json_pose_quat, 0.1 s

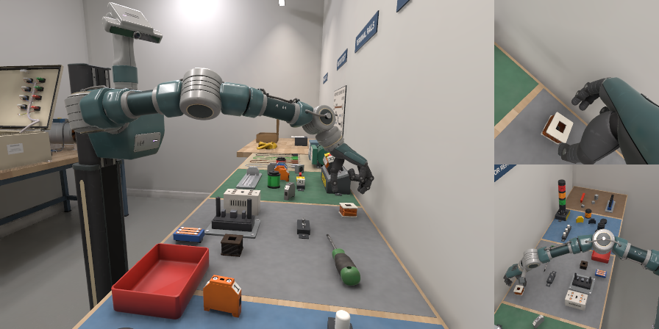R 758 64 82, -1 -1 -100, 96 29 -1, 61, tips 15 9 124, 24 85 126, 7 85 126, -10 40 66, -22 39 59. Base. Camera 713 -770 302, -30 94 -19, 95 30 0
{"arm": {"position": [0.758, 0.064, 0.082], "rotation": [0.002, -0.596, -0.803, 0.006], "gripper": 0.061, "thumb": [0.015, 0.009, 0.124], "index": [0.024, 0.085, 0.126], "middle": [0.007, 0.085, 0.126], "ring": [-0.010, 0.040, 0.066], "little": [-0.022, 0.039, 0.059]}, "base": [0.000, 0.000, 0.000]}

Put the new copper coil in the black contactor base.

{"arm": {"position": [0.760, 0.066, 0.067], "rotation": [0.000, -0.602, -0.798, 0.004], "ring": [-0.010, 0.040, 0.065], "little": [-0.021, 0.039, 0.059]}}
